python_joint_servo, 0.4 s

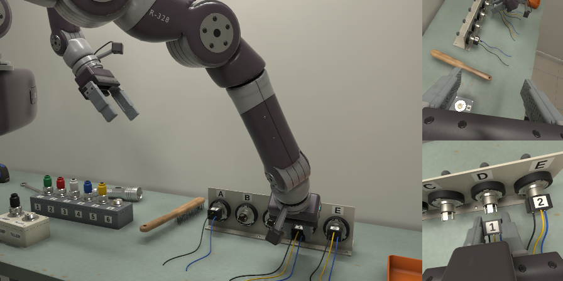R joints -2 92 5 53 -83 -23 51, 645 -86 55, 49 40 -78, 63 -77 0, 29. L joints 32 -5 59 116 88 40 22, 339 196 298, 43 -48 -76, -67 -74 9, 94. Torso joints 884. Camera 134 -697 397, 43 88 -18, 90 -44 0
right.servo_j([-0.027, 1.607, 0.086, 0.934, -1.440, -0.402, 0.887])
right.gripper.move(0.029)
left.servo_j([0.566, -0.084, 1.034, 2.030, 1.543, 0.696, 0.389])
left.gripper.move(0.094)
torso.move(0.884)

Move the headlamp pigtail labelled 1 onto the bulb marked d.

right.servo_j([-0.033, 1.628, 0.056, 0.922, -1.482, -0.397, 0.938])
right.gripper.move(0.019)
left.servo_j([0.566, -0.083, 1.033, 2.030, 1.542, 0.696, 0.389])
